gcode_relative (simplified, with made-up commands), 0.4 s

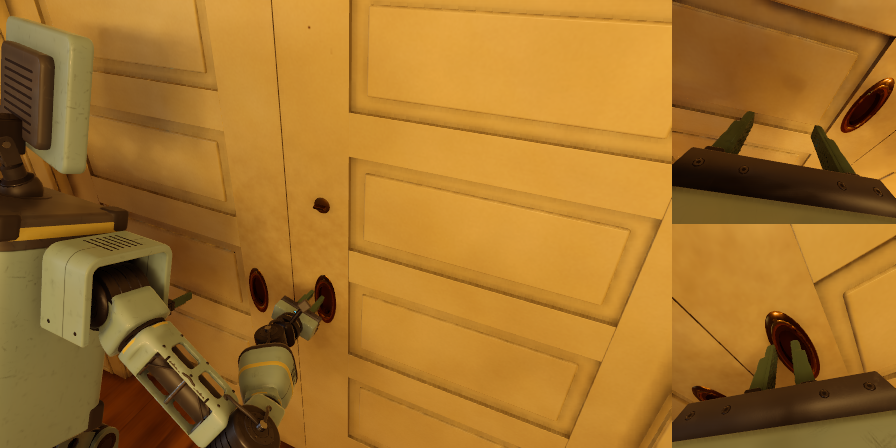R 494 -396 855, 99 3 -13, -1 -96 -28, 20. L 409 25 779, 96 0 -29, 0 -100 0, 80. Camera -305 -882 1676, 75 39 -54, 46 -89 -1

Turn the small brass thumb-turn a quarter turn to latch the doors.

T1 G91 G1 X-8.9 Y-0.7 Z84.4 A26.3 B-0.8 C-2.7 S46.9
T2 G91 G1 X0.0 Y0.1 Z0.0
